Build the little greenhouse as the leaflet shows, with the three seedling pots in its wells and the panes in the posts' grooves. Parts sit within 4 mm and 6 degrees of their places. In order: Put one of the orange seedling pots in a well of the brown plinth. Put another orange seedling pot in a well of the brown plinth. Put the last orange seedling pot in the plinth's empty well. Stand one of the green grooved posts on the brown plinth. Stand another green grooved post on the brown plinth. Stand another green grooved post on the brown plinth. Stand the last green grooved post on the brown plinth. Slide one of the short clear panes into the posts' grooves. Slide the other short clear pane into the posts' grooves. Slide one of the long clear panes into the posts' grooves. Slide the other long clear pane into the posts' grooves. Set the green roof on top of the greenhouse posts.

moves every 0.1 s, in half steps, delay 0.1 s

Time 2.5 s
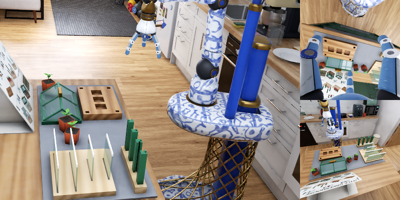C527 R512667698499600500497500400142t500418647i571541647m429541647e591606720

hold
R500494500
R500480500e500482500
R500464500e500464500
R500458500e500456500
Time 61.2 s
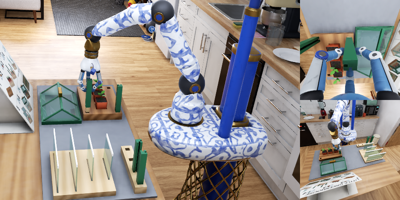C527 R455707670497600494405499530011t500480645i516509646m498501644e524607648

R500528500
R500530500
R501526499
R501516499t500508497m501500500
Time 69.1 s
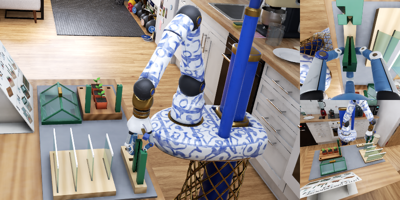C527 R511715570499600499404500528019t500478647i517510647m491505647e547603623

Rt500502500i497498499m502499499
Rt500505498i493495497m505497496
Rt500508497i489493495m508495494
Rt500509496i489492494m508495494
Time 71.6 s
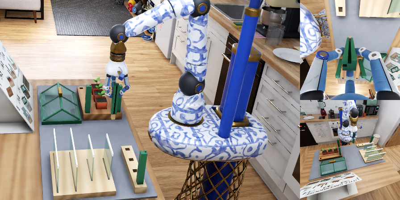C527 R484689631500600498403500526011t500480646i514509646m498501644e558596649

R445490615
R447490616501498501500
R447492616
R448494615m503498498e438516492
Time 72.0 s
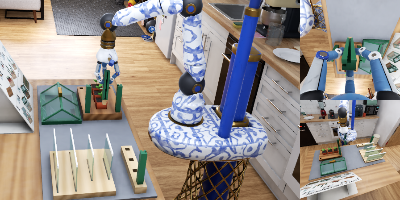C527 R473687656500600499403501525011t500480646i515509646m498501644e550597649

R445496615e426522495
R445496615503498500500
R447500616
R447504616501498501500
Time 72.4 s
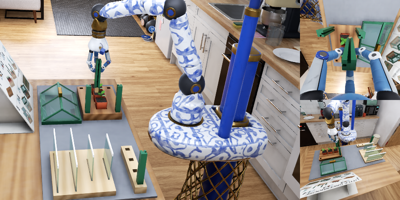C527 R461685681501600499403501524011t500480646i515509646m498501644e535602649

R447510616
R448514615
R448524615
R448536609501498501500
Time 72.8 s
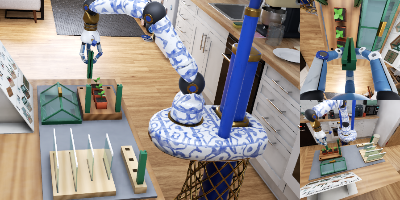C527 R449688709501600499403501523011t500480646i515509646m498501644e513615661

R454554601t500510496i493489495m502499499
R461568585
R473568555
R487558527
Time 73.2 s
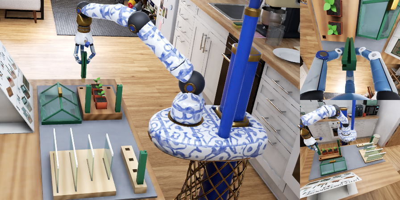C527 R442699726502600499403502522011t500480646i515509646m498501644e503628672

R496532507
R499512501
hold
hold
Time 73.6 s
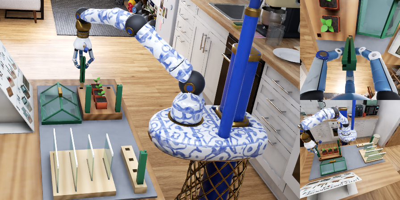C527 R441705728501600500403501522011t500480646i515509646m498501644e501632675

R499498501497504500500
R497500503494506500500
R499502504494506500500
R497502503496506499500
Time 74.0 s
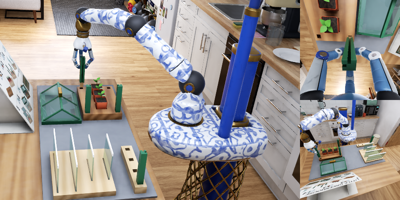C527 R440705728501600497403501525011t500480646i515509646m498501644e501633676

R499502501
R499506501
R500506500
R500504500t500510495i492489494m501498499
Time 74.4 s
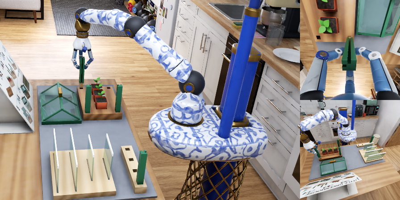C527 R440706728501600496404502527011t500480646i515509646m498501644e500635678

hold
hold
hold
R500504500
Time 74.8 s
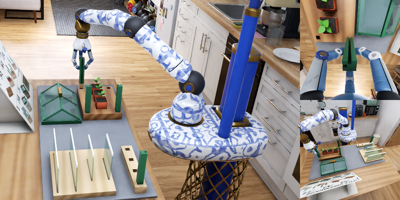C527 R440707728501600496404502527011t500480646i515509646m497501644e500635678

R500512500
R500522500
R500528500
R500528500
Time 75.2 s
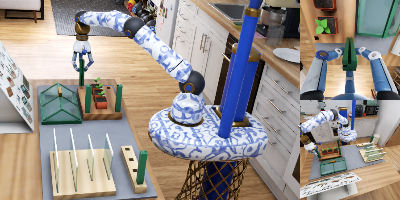C527 R440710728501600496404502527011t500480646i515509646m497501644e500635678

R501526499
R501516499
hold
hold
